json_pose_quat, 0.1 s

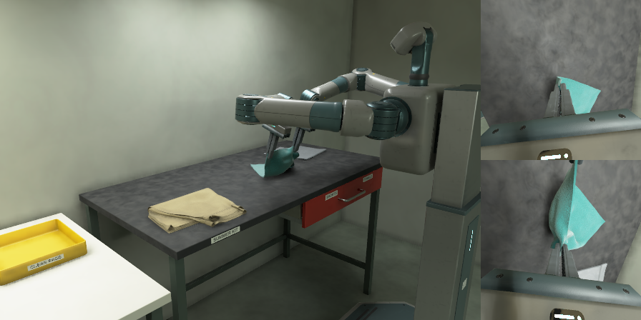R 634 -54 980, 30 0 -95, 95 0 30, 6. L 636 137 981, 31 0 -95, 95 0 31, 3. Base. Camera -485 1417 1432, 69 -67 -27, -70 -71 -2
{"right": {"position": [0.634, -0.054, 0.980], "rotation": [0.109, 0.698, 0.700, 0.107], "gripper": 0.006}, "left": {"position": [0.636, 0.137, 0.981], "rotation": [0.110, 0.697, 0.700, 0.109], "gripper": 0.003}, "base": [0.000, 0.000, 0.000]}

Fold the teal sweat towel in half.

{"right": {"position": [0.595, -0.054, 0.949], "rotation": [0.098, 0.700, 0.701, 0.099], "gripper": 0.007}, "left": {"position": [0.596, 0.138, 0.949], "rotation": [0.099, 0.699, 0.701, 0.099], "gripper": 0.000}}
